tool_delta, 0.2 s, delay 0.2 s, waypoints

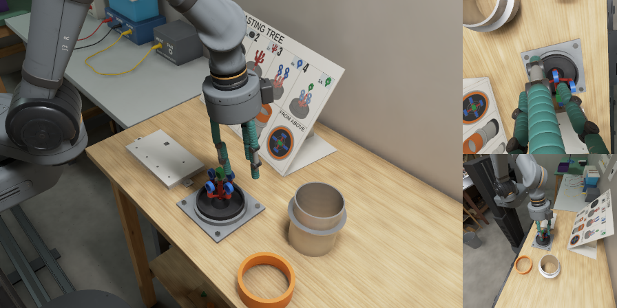R 29 564 609, 14 99 -1, -33 4 -94, 53. Base. Camera 1575, 0 66 75, 100 -1 0

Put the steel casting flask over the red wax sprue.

R596504514501502500553 B500501500
